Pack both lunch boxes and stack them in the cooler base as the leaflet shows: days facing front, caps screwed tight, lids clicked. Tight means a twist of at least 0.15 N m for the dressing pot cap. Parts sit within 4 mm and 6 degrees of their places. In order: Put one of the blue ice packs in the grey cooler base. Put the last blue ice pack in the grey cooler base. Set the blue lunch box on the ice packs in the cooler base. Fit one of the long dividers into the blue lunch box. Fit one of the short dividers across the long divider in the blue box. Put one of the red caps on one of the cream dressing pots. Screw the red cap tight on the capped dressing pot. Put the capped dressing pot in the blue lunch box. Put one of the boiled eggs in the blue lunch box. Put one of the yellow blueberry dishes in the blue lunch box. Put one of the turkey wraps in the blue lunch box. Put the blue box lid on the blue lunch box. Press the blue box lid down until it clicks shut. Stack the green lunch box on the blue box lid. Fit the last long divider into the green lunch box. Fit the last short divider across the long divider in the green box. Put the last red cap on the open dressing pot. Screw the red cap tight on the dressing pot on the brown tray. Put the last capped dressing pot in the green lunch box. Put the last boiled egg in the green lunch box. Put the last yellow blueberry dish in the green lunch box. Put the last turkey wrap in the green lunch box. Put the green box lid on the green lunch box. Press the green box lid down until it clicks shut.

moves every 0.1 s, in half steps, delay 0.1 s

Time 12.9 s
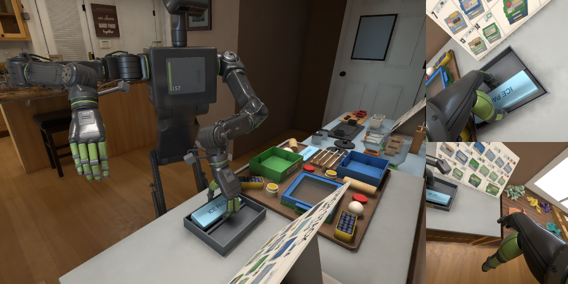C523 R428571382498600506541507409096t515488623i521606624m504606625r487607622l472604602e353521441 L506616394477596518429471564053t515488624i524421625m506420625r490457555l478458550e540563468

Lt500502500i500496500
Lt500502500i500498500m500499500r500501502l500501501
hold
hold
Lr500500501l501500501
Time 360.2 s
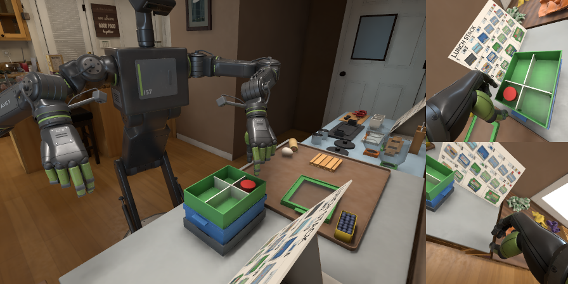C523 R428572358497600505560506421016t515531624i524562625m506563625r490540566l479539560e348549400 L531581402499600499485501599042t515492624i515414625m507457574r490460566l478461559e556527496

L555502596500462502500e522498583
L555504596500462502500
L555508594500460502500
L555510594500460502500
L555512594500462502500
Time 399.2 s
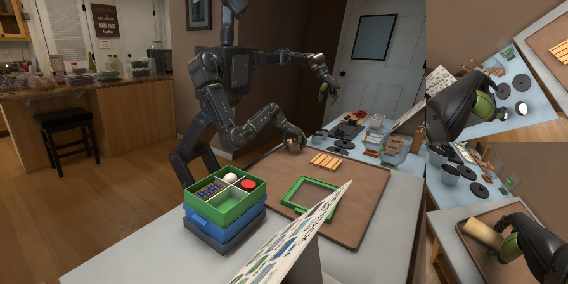C523 R602619514514599496596486476053t515513624i523581625m506581626r490540566l479539560e520589465 L653571558495600502417495556029t515484624i515423625m506456574r490460566l478461560e607522641

Rt500505500i500495500m500495499
hold
Rt500505500i500495500m500495500
Rt500504500i500496500m500496500
Rt500504500i500496500m500496500
Rt500504500i500496500m500495500
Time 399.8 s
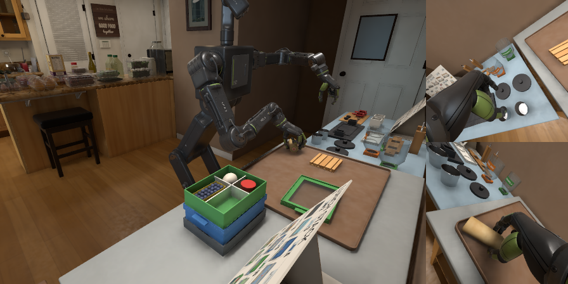C523 R602619514514599496596486476041t515519624i523574625m506574625r490540566l479539560e520589465 L653571558495600502417495556029t515484624i515423625m506456574r490460566l478461560e607522641

Rt500504500i500496500m500496500
Rt500499500i500496500m501500500
Rt500503500i501500500m500499500
Rt500509499i500498500m500497499r500500498l500500498
Rt501515497i499496499m500494498r500500497l501500497
Rt501514497i499494499m500493498r500500497
R498492500t501514497i499492498m500491498r500500497l501501497e506494494
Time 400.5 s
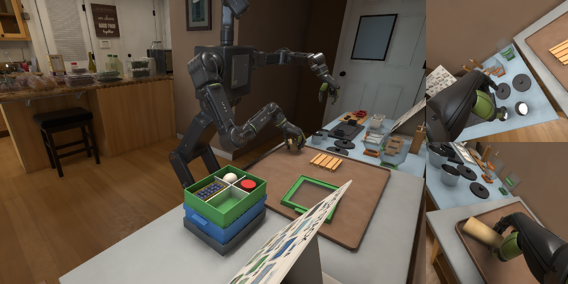C523 R602619514514599496596486476034t515522624i524572625m506572625r490540565l479539558e520589465 L653571558495600502417495556029t515484624i515423625m506456574r490460566l478461560e607522641

R496484500r500500497
R496468498r500500497l500500498
R498452498r500500497l500500498
R495446482
R489450456498502500500r500501497l500501498
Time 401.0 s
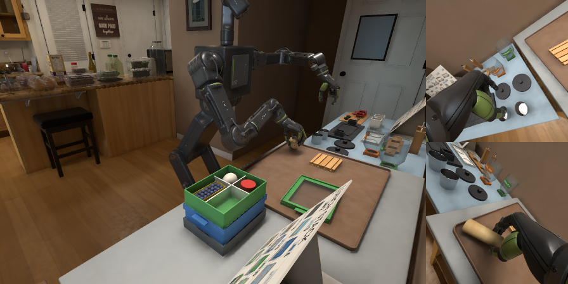C523 R601613513514599496596486476030t515524624i523569625m506569625r490540560l479540555e522587464 L653571558495600502417495556029t515484624i515423625m506456574r490460566l478461560e607522641

R486458434496502502500
R482464425496502502500e486476448
R482472427496504502500t501513497i500494499m499493498r500501498l500501498
R486476440496504502500
R489482456
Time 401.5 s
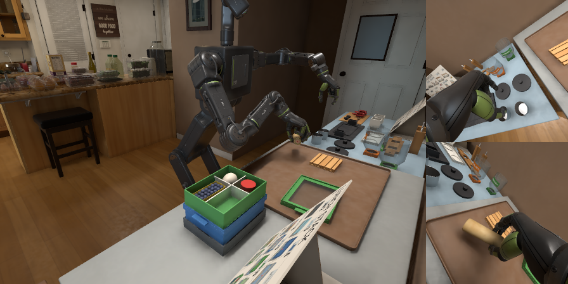C523 R598603497513599493596486475029t515525624i523569625m506569625r490541557l478541552e519582452 L653571557495600502417495556029t515484624i515423625m506456574r490460566l478461560e607522641

R493486472498500500500m500493498r499502499
R496492484
hold
hold
hold
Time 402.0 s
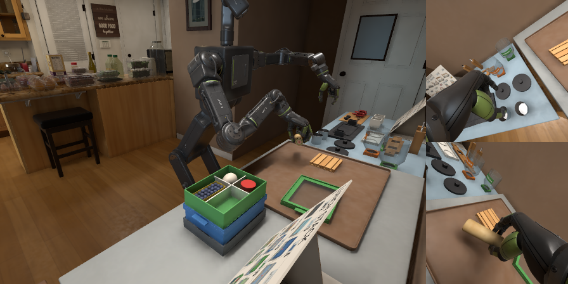C523 R597600490512599491596486474028t515525624i524568625m506568625r490543556l478542551e516580448 L653571558495600502417495556029t515484624i515423625m506456574r490460566l478461560e607522642

hold
B500499499
B500493491
B499481476
B498468459
L488492488502500500500 B497457446
B496450438
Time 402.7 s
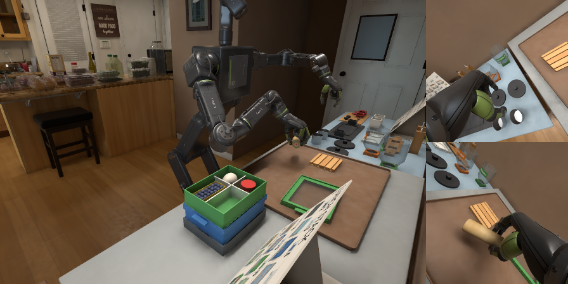C523 R589600479511599490594486468028t515525624i524568625m506568625r490543556l478542551e504580441 L650572543495600502421495562029t515484624i515423625m506456574r490460566l478461560e609522628

B496448435
R498496506 B496451437
L504500510 B497458445
B498467458
B499479473
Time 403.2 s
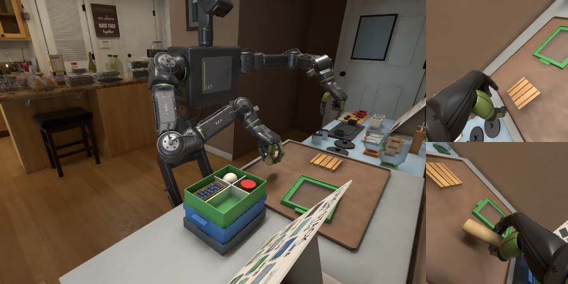C523 R551600441509599489583486447028t515525624i524568625m506568625r490543556l478542551e463580426 L625571489496600504438494578029t515484624i515423625m506456574r490460566l478461560e607522584

hold
hold
R504494502 B500500500
R490480488t500512497i499494499
R475464467498502500500
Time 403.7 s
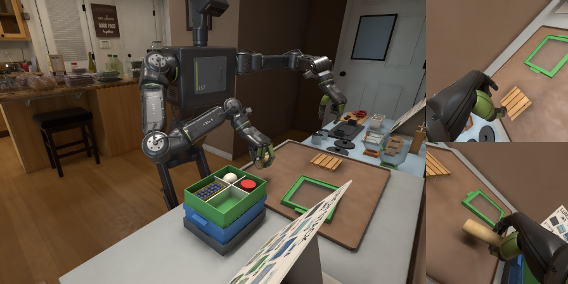C523 R544600436508599488581486443028t515525624i524568625m506568625r490543556l478542551e454580424 L621572481495600504441494581029t515484624i515423625m506456574r490460566l478461560e606522575

R463446451498504502500
R462436443498504502500
R462434439496502504500
R460436435496504504500
R456442429496504504500
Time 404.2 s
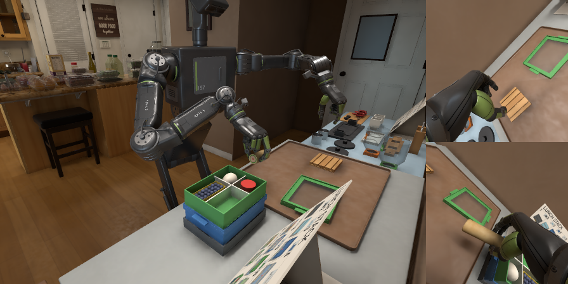C523 R536586422506599485580486441028t515525624i523568625m506568625r490543556l478542551e448572417 L619571480496600504442494581029t515484624i515423625m506456574r490460566l478461560e606522574

R452450425496504504500e453456471
R448460420496506504500e447458476
R448468418494506504500e444464484
R448478416494504504500
R448486414494504504500
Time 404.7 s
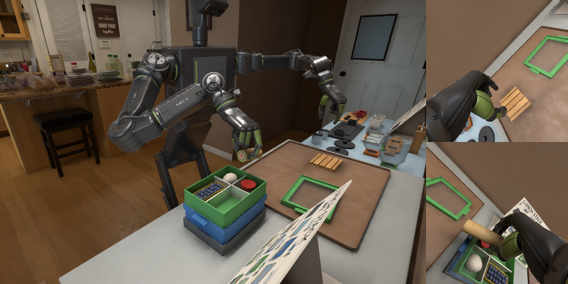C523 R523574401502598481577487438028t515525624i523568625m506568625r490543556l478542551e435561410 L620571480496600504442494581029t515484624i515423625m506456574r490460566l478461560e606522574

R448502416496506504500
R448514418496506504500
R456520431496504502500
R464520447496504502500
R475516465
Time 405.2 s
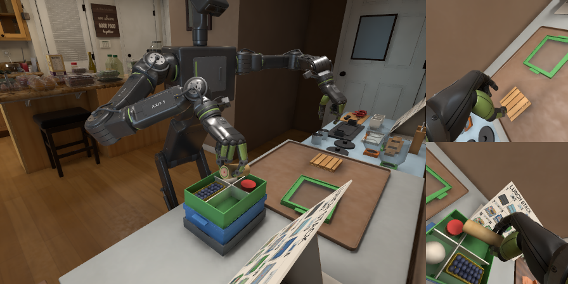C523 R510575379497597477575487435028t515525624i523568625m506568625r490543556l478542551e421556411 L620571480496600504442494581029t515484624i515423625m506456574r490460566l478461560e606522574

R485508480
R492502492498500500500
hold
hold
hold
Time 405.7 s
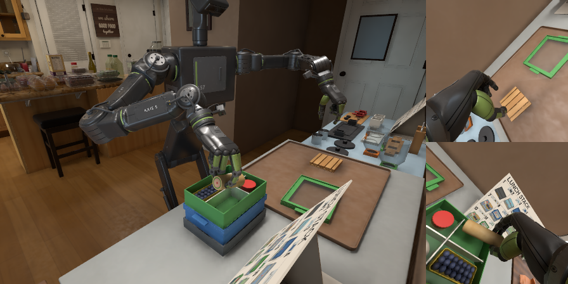C523 R506578373496597475575486435028t515525624i523568625m506568625r490543556l478542551e417556412 L620571480496600504442494581029t515484624i515423625m506456574r490460566l478461560e606522574

hold
hold
R500498502
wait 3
R494510500502502496500
R490524500504504492500
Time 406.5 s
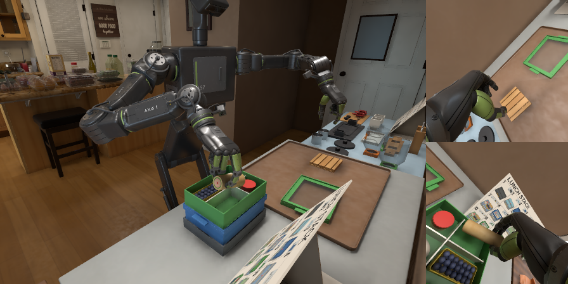C523 R507578373496597475574486435028t515525624i523568625m506568625r490543556l478542551e417556412 L620571480496600504442494581029t515484624i515423625m506456574r490460566l478461560e606522574

R492536500504502494500
R496542500
R498546500
R498544502
R498530502
